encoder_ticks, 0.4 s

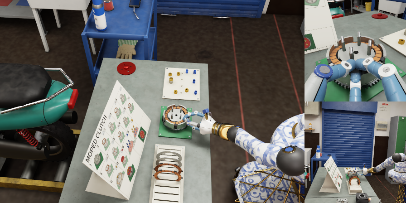R joints -43 77 -54 127 -148 42 -6, 563 -208 74, 71 -66 -27, -68 -52 -51, 1, tips 0 -6 146, 7 3 145, -9 6 147. Torso joints 507. Base. Camera 835 617 1212, -9 -64 -76, -99 15 -1
1557,2929,1438,3493,360,2525,1982,1,0,-6,146,7,3,145,-9,6,147,507,0,0,2048

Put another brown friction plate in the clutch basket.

1630,2765,1464,3500,200,2450,1937,5,0,-9,146,10,5,145,-12,8,147,505,0,0,2048
